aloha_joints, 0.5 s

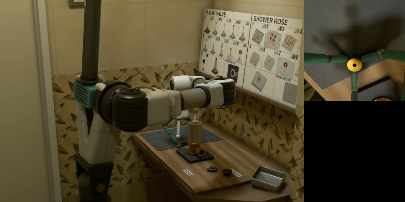R joints 95 -3 -98 71 -89 82 -37, 501 196 -3, 0 0 -100, 36 -93 0, 33, tips 0 -24 167, 20 11 167, -20 11 167. Torso joints 268. Camera -503 -1278 727, 49 83 -27, 86 -51 -2
[1.653, -0.050, -1.716, 1.245, -1.552, 1.427, -0.644, 0.19, 0.000, -0.024, 0.167, 0.020, 0.011, 0.167, -0.020, 0.011, 0.167, 0.268]

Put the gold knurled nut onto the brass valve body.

[1.653, -0.049, -1.716, 1.246, -1.552, 1.427, -0.644, 0.14, 0.000, -0.018, 0.166, 0.015, 0.008, 0.166, -0.015, 0.008, 0.166, 0.268]
